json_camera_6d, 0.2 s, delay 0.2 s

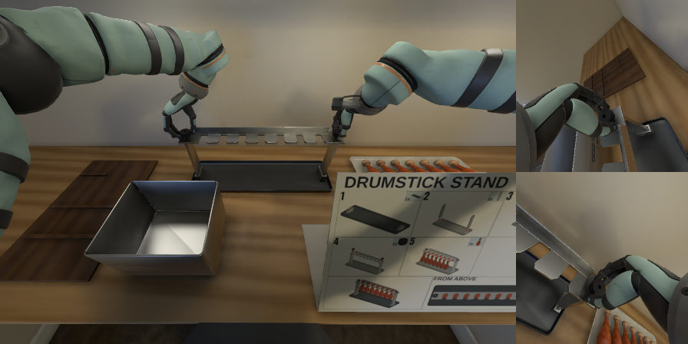R 223 -108 474, 0 68 73, 12 -73 68, 23, tips 13 21 105, 21 57 106, 5 57 105. L -201 -110 475, 0 68 73, 93 -27 26, 23, tips 13 -21 105, 20 -57 105, 5 -57 106. Base. Head 0 38. Camera 1342, 0 -68 -73
{"right": {"position": [0.223, -0.108, 0.474], "rotation": [-0.992, -0.090, 0.086, 0.125, -0.726, 0.676], "gripper": 0.023, "thumb": [0.013, 0.021, 0.105], "index": [0.021, 0.057, 0.106], "middle": [0.005, 0.057, 0.105]}, "left": {"position": [-0.201, -0.110, 0.475], "rotation": [-0.374, -0.678, 0.633, 0.928, -0.272, 0.256], "gripper": 0.023, "thumb": [0.013, -0.021, 0.105], "index": [0.020, -0.057, 0.105], "middle": [0.005, -0.057, 0.106]}, "base": [0.000, 0.000, 0.000], "head": [-0.001, 0.663]}

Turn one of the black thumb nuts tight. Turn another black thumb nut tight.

{"right": {"position": [0.224, -0.108, 0.475], "rotation": [-0.804, -0.438, 0.402, 0.594, -0.587, 0.550], "gripper": 0.005, "thumb": [0.014, 0.033, 0.102], "index": [0.019, 0.050, 0.104], "middle": [0.005, 0.051, 0.103]}, "left": {"position": [-0.203, -0.110, 0.475], "rotation": [0.121, -0.725, 0.678, 0.993, 0.092, -0.079], "gripper": 0.004, "thumb": [0.014, -0.038, 0.099], "index": [0.019, -0.048, 0.103], "middle": [0.005, -0.048, 0.102]}, "base": [0.000, 0.000, 0.000], "head": [-0.002, 0.663]}
